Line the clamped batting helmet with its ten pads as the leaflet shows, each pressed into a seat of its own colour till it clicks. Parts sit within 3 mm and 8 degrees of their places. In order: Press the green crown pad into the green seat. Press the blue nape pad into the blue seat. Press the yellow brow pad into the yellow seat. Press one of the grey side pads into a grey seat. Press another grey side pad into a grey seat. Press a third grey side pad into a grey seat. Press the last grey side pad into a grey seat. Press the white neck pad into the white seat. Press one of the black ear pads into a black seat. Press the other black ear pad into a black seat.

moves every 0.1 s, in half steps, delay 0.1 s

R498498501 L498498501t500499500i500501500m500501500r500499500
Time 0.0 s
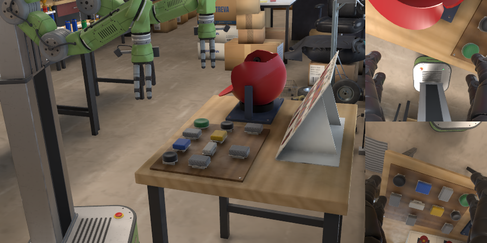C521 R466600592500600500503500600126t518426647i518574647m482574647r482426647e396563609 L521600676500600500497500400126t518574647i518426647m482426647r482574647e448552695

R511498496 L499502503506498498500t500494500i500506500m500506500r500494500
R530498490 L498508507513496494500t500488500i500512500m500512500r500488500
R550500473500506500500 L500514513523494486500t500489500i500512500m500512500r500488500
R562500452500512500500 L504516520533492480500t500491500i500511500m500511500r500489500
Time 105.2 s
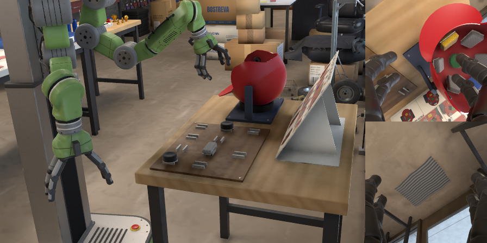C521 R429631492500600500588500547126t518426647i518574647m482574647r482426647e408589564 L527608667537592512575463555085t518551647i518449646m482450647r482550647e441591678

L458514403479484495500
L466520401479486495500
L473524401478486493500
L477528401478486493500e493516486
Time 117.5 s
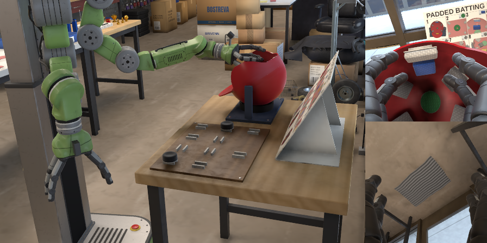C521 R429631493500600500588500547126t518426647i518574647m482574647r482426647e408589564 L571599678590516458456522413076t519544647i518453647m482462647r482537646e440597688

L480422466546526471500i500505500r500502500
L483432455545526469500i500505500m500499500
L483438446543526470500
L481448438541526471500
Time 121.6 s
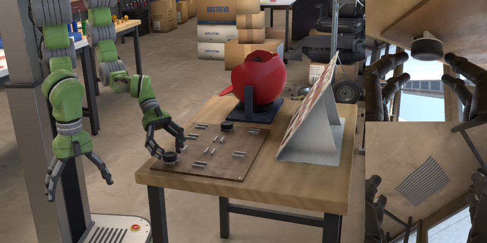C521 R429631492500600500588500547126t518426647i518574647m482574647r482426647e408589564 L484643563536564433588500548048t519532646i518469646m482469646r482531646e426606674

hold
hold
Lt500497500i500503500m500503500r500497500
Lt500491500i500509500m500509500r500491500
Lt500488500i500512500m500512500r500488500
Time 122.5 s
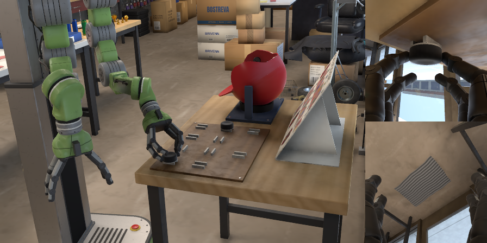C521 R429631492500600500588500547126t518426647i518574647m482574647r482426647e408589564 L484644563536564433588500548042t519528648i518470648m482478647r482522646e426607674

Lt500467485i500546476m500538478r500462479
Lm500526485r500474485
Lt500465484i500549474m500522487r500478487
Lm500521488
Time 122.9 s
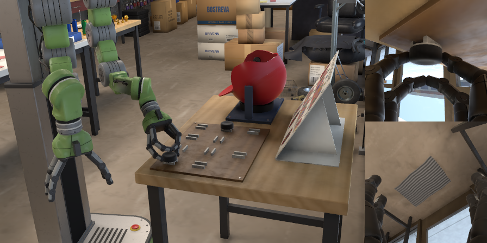C521 R429631492500600500588500547126t518426647i518574647m482574647r482426647e408589564 L484644563536564433588500548038t519526646i518472647m482495639r482505639e426607674

hold
hold
L500478504499500503500
L507458512497496506500
L526452532494492514500
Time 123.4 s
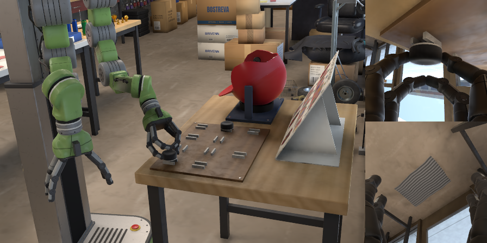C521 R429631492500600500588500547126t518426647i518574647m482574647r482426647e408589564 L484641563536565432588501548038t519526646i518472647m482495640r482505640e426606674

L543454552492486523500
L552456565490484528500
L556458572489484531500
L555460575489482531500
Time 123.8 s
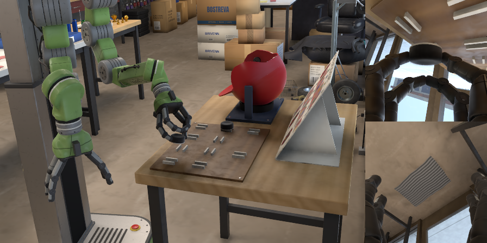C521 R429631492500600500588500547126t518426647i518574647m482574647r482426647e408589564 L494632575531566432581520556038t519526646i518472647m482495640r482505640e426605677

L554462576489482531500
L553462578488482529500
L550462582488480529500
L545462585489480531500
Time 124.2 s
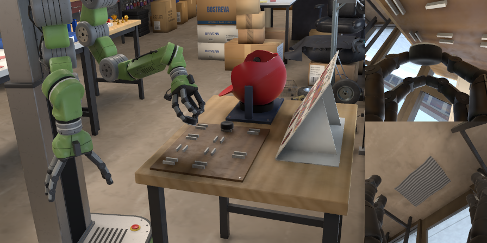C521 R429631492500600500588500547126t518426647i518574647m482574647r482426647e408589564 L505624591525566429565542563038t519526646i518472647m482495640r482505640e428602679

L543462586489480531500
L540464589490480528500
L537466591490480528500
L534466595488478529500
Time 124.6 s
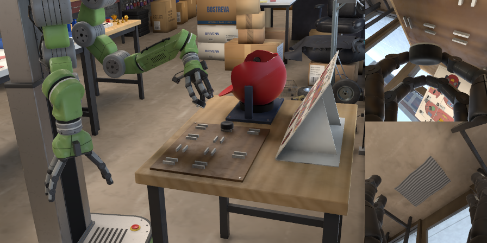C521 R429631492500600500588500547126t518426647i518574647m482574647r482426647e408589564 L514616610521565427544560567038t519526646i518472647m482495640r482505640e431599680

L533466596488478529500
L530466600487480527500
L528468600486480525500
L528472600488478524500
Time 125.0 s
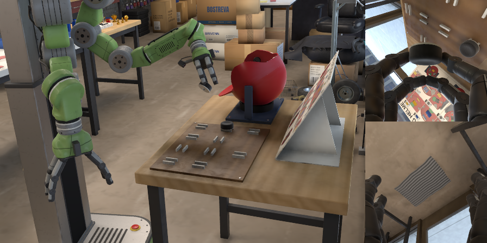C521 R429631492500600500588500547126t518426647i518574647m482574647r482426647e408589564 L521608631520562424520573565038t519526646i518472647m482495640r482505640e436595683

L528472600488478524500
L529474602486478525500
L531478601486478525500
L534484599485478524500
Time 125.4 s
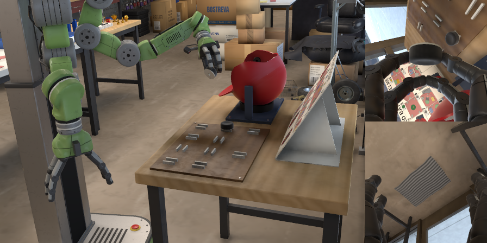C521 R429631493500600500588500547126t518426647i518574647m482574647r482426647e408589564 L528602653521558421496581558038t519526646i518472647m482495640r482505640e441590688

L540486597484478525500
L547492588484478525500
L552500577485476524500
L558510558485476524500
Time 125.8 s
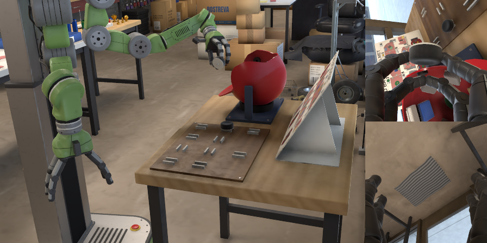C521 R429631493500600500588500547126t518426647i518574647m482574647r482426647e408589564 L538600672524552418472584545038t519526646i518472647m482495640r482505640e451585696

L563518539484476522500
L569528511486476521500
L570536488488476520500
L555532476491482514500
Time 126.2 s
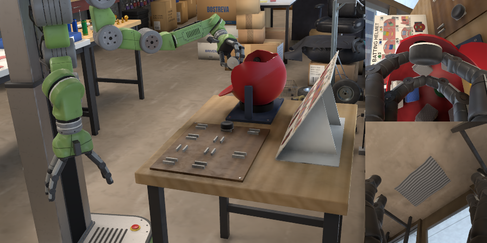C521 R429631493500600500588500547126t518426647i518574647m482574647r482426647e408589564 L552605679529547417451582529038t519526646i518472647m482495640r482505640e462582702

L534522475495488507500
L517510484
hold
L497500499502498499500
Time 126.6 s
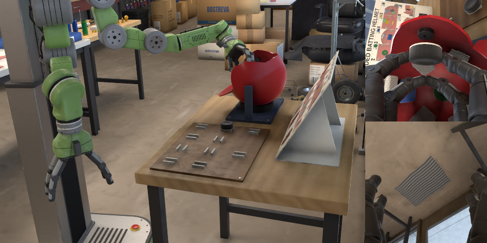C521 R429631493500600500588500547126t518426647i518574647m482574647r482426647e408589564 L560609675532545417444580522038t519526646i518472647m482495640r482505640e467582701

hold
L500500496
L507508483
L509516470
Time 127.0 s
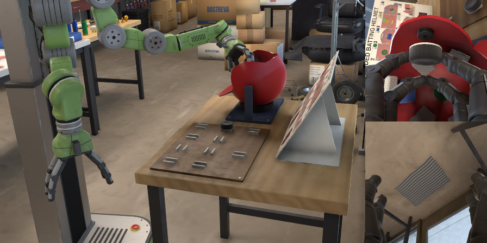C521 R429631493500600500588500547126t518426647i518574647m482574647r482426647e408589564 L560609674533546417444580523038t519526646i518472647m482495640r482505640e466582701

L504512469
L496502475
L493498488
L495498496
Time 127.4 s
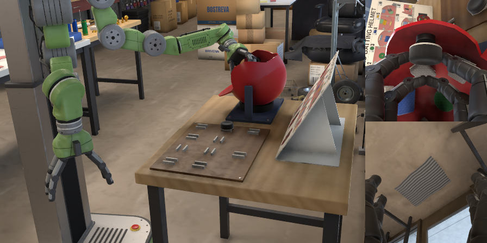C521 R429631493500600500588500547126t518426647i518574647m482574647r482426647e408589564 L561612668533546417444580523038t519526646i518472647m482495640r482505640e466584698

hold
hold
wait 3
L497500499
hold
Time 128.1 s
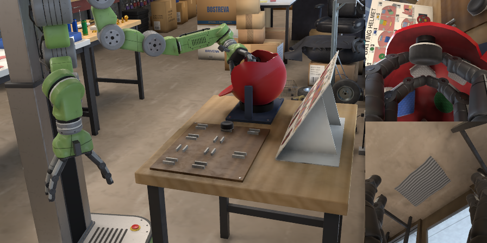C521 R429631493500600500588500547126t518426647i518574647m482574647r482426647e408589564 L560612667533546417444580523038t519526646i518472647m482495640r482505640e466584698

hold
L498498501
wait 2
L498496501
L497496499
L495498496
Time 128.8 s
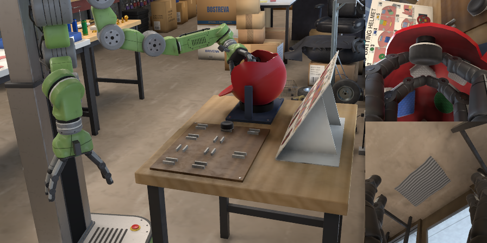C521 R429631493500600500588500547126t518426647i518574647m482574647r482426647e408589564 L560611667533546417444580523038t519526646i518472647m482495640r482505640e466584698

L494498492
L493498490
L493498490
L493498488500502500500
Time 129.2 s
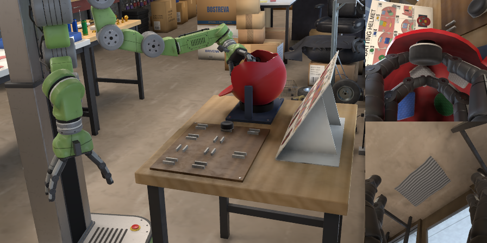C521 R429631493500600500588500547126t518426647i518574647m482574647r482426647e408589564 L560611666533546418444580522038t519526646i518472647m482495640r482505640e465584697

L492498484
L490498481
L489498479
L489498479
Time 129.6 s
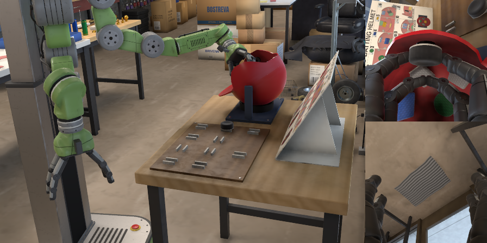C521 R429630493500600500588500547126t518426647i518574647m482574647r482426647e408589564 L560612665533546418444580522038t518526646i518471647m482495640r482505640e464585697

L489498479
hold
L491496487
L497496499
L500496504
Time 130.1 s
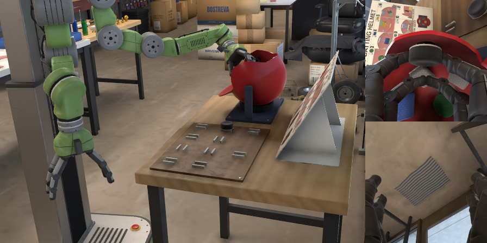C521 R429630493500600500588500547126t518426647i518574647m482574647r482426647e408589564 L560612665533546417444580522038t518526646i518471647m482495640r482505640e464585696

L499496507
hold
hold
hold
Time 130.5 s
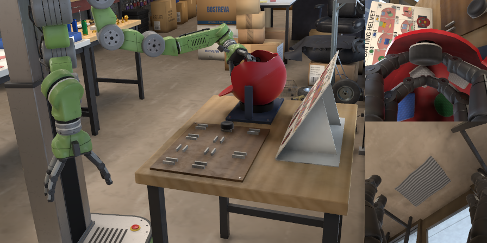C521 R428631492500600500589500546126t518426647i518574647m482574647r482426647e408589564 L560612666532546417444580523038t519526646i518472647m482495640r482505640e465584697

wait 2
Lt500482494i500527491m500512494r500488494
L497498504t499500500i500501500m500501500r500499500
Lt500501500i500499500m500499500r500501500
L496498502t500501500i500499500m500499500r500501500
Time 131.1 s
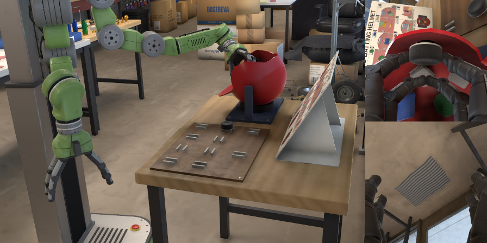C521 R429631492500600500588500547126t518426647i518574647m482574647r482426647e408589564 L560611666532546417445580523040t519527647i518471647m482494640r482506640e465584697

Lt500501500i500499500m500499500r500501500
L498496505t500502500i500498500m500498500r500502500
L496492518t500508499i500492499m500484503r500516503
L494486531t500508500i500494500m500478505r500521505
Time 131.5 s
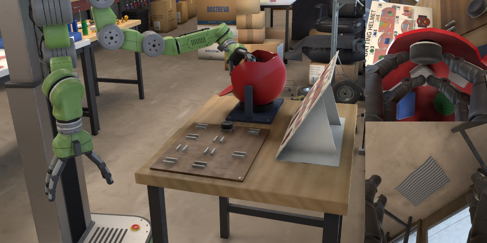C521 R429631493500600500588500547126t518426647i518574647m482574647r482426647e408589564 L560611667532546417444580523046t519530647i518468647m482492641r482509641e465584697

L481472533508502494500t500504500i500497500m500479505r500521505
L471458527517504489500t500499500i500502500m500486503r500514503
L462448509524504485500
L457444491529506482500t500501500i500499500m500493501r500507501
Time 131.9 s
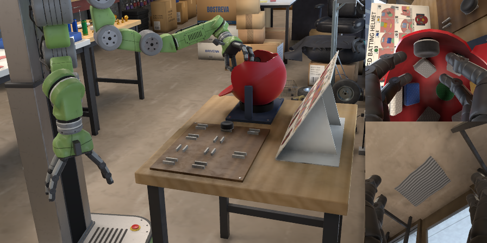C521 R429631493500600500588500547126t518426647i518574647m482574647r482426647e408589564 L555604673534551421449581530055t519535646i518464647m482469646r482531646e462583699

L457448478532508483500t500505500i500496499m500492500r500508500
L461452469531510486500i500496500
L466460461531510486500i500497500m500496500
L468466456533510485500
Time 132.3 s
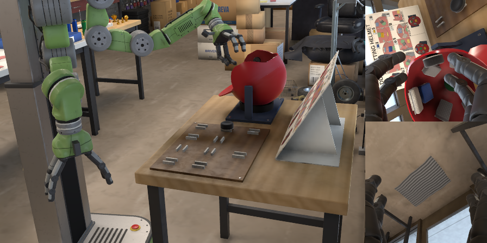C521 R429631493500600500588500547126t518426647i518574647m482574647r482426647e408589564 L547594668538564433461577551061t519539646i518462647m482461646r482539646e454582694

L469474451531510486500
L472484447531508486500
L477494444531508486500
L480504441530508484500
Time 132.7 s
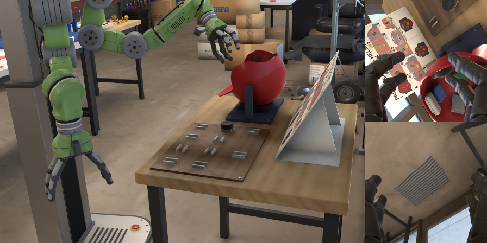C521 R429631493500600500588500547126t518426647i518574647m482574647r482426647e408589564 L541590657542574447473565571063t519540646i518461647m482461647r482540646e449582687

L480516441530508484500
L482526440532506483500
L483538441531506481500
L482546444528506481500
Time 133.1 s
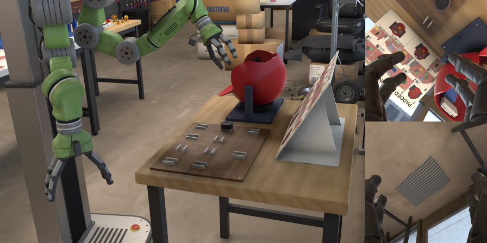C521 R429631492500600500588500547126t518426647i518574647m482574647r482426647e408589564 L537594644549579464485549586063t519540646i518461647m482461647r482540646e444586681

L480554449527504479500
L478558455527504479500
L477564460526504477500
L474568464526504477500
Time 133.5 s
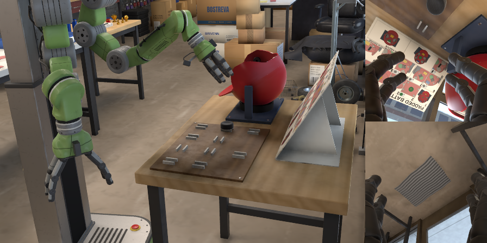C521 R429631492500600500588500547126t518426647i518574647m482574647r482426647e408589564 L534607633560577479494531595063t519540646i518461647m482461647r482540646e436594677

L471570470528504476500
L469574476527504474500
L469578480524504476500
L472576485523504479500
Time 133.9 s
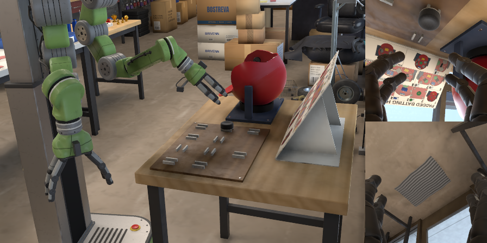C521 R429631492500600500588500547126t518426647i518574647m482574647r482426647e408589564 L528623627573568492501511599063t519540646i518461647m482461647r482540646e427601679

L478564493517502484500
L487546498509500491500
L496524500
hold
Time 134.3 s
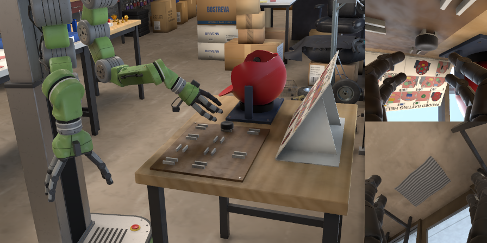C521 R429631492500600500588500547126t518426647i518574647m482574647r482426647e408589564 L524635625579561498503500600063t519540646i518461647m482461647r482540646e423605682

hold
L497498504
L502500504
L520508503
L537520501t500497500i500503500m500503500r500497500
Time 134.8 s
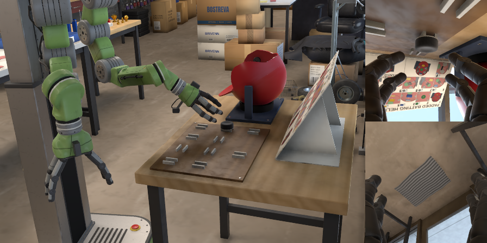C521 R429631492500600500588500547126t518426647i518574647m482574647r482426647e408589564 L525636625579561498503500600063t519540646i518461647m482461647r482540646e423605682

L546526501i500505500m500505500r500495500
L546528501500502500500t500486498i500520496m500520496r500480497
L529526503t500497500i500503500m500503500r500497500
L511524503t500488498i500515497m500515497r500485497
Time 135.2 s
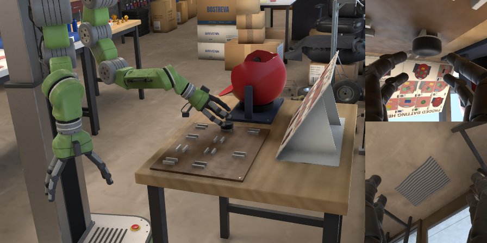C521 R429631492500600500588500547126t518426647i518574647m482574647r482426647e408589564 L534641625579561498503500600051t519535646i518467646m482467646r482533646e428606678

L501514502t500505501i500492501m500492501r500507501
Lt500504501i500493501m500494501r500506501
Lt500506501i500491501
Lt500498501i500502501m500503501r500497501
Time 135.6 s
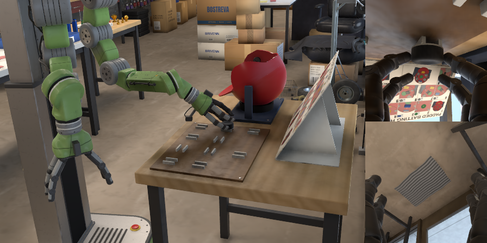C521 R429631493500600500588500547126t518426647i518574647m482574647r482426647e408589564 L536644625579561497503500600048t519533646i518469646m482470646r482530646e428606678

L499498503t500490500i500511500m500511500r500489500
Lt500488500i500512500m500512500r500488500
Lt500487500i500512500m500512500r500488500
Lt500493498i500510497m500506498r500493498
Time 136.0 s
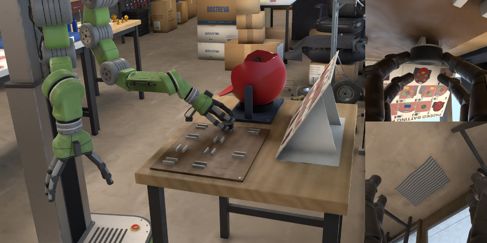C521 R429631492500600500588500547126t518426647i518574647m482574647r482426647e408589564 L536644625579561497503500600042t519529647i518471647m482476646r482524647e428606678

Lt500482493i500529489m500521491r500479491
Lt500472486i500544477m500532481r500468481
Lt500468485i500545476m500531481r500469481
Lt500465484i500548474m500523486r500477486
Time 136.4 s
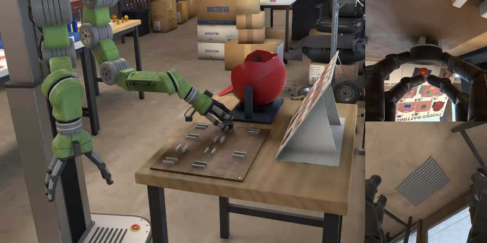C521 R429631492500600500588500547126t518426647i518574647m482574647r482426647e408589564 L536644625579561497503500600039t519527647i518472647m482494640r482506640e428606678

Li500548475m500522488r500478488
hold
Lr500478487
hold
L498496501
L497478504501500502500
L497458506505502502500
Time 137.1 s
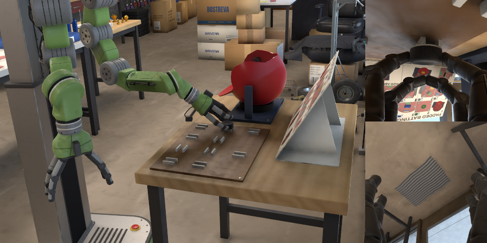C521 R429631492500600500588500547126t518426647i518574647m482574647r482426647e408589564 L536644625579561497503500600038t519526646i518472647m482495640r482505640e428606678

L493442517515506503500
L488434529525510505500
Re500498500 L487432539530512505500e499494503
L487432543532512506500
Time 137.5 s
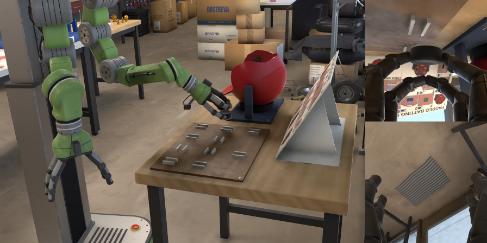C521 R429631492500600500588500547126t518426647i518574647m482574647r482426647e408589564 L534633628577563501508489599038t519526646i518472647m482495640r482505640e428604678

L488432545533512507500
L491432548533512507500
L493436551533512507500
L495436550533512507500
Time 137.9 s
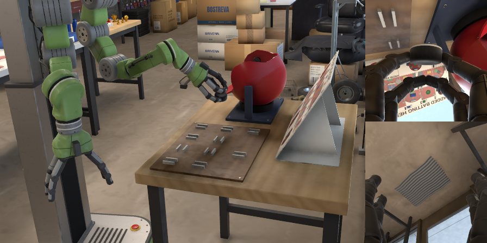C521 R429631492500600500588500547126t518426647i518574647m482574647r482426647e408589564 L532618637575566509519467592038t519526646i518472647m482495640r482505640e428602678

L498438553533512507500
L503440553533512507500
L507444555533512507500
L511446555533514507500
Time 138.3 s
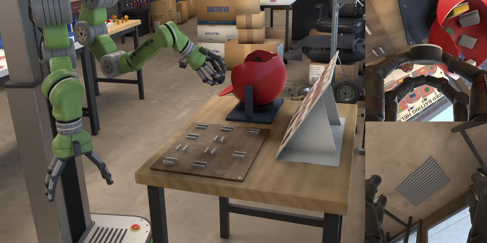C521 R429631492500600500588500547126t518426647i518574647m482574647r482426647e408589564 L532605648573567517530447579038t519526646i518472647m482495640r482505640e430598678

L516452557531514508500
L519458558531514506500
L525466557531514506500
L530472557532514506500
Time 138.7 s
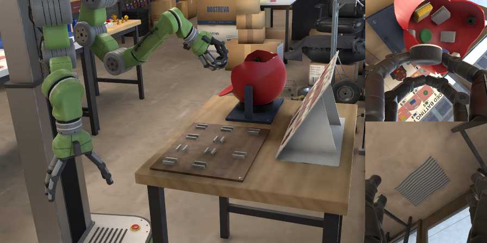C521 R429631492500600500588500547126t518426647i518574647m482574647r482426647e408589564 L535595661571565525541432560038t519526646i518472647m482495640r482505640e434596677

L536482556531516504500
L540492554531518504500
L544502554530518502500
L545514551529518503500
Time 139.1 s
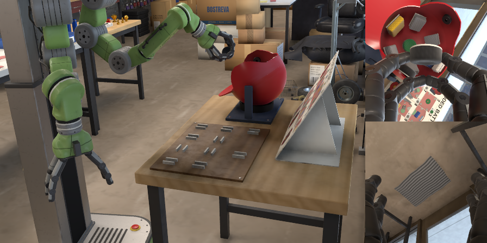C521 R429631492500600500588500547126t518426647i518574647m482574647r482426647e408589564 L544591673572562531551422537038t519526646i518472647m482495640r482505640e439595677

L546522548530518502500
L548530545530520500500
L547540543530520500500
L546546539530520500500
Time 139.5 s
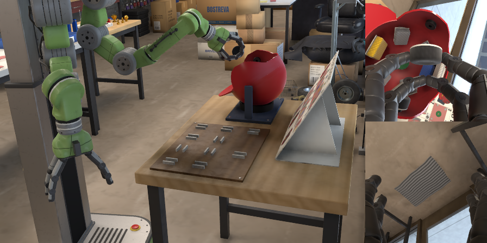C521 R429631492500600500588500547126t518426647i518574647m482574647r482426647e408589564 L554595683575556534556418511038t519526646i518472647m482495640r482505640e442597679

L541550535528520501500
L536546529525518500500
L525538521520514499500
L515528515512510498500
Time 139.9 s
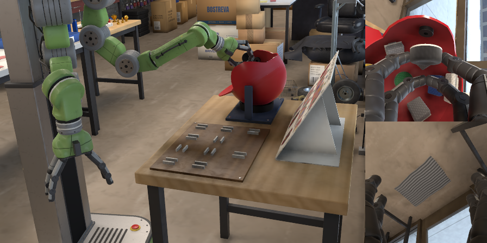C521 R429631493500600500588500547126t518426647i518574647m482574647r482426647e408589564 L564605691579550534557419485038t519526646i518472647m482495640r482505640e443600681

L506514508506506499500
hold
hold
hold
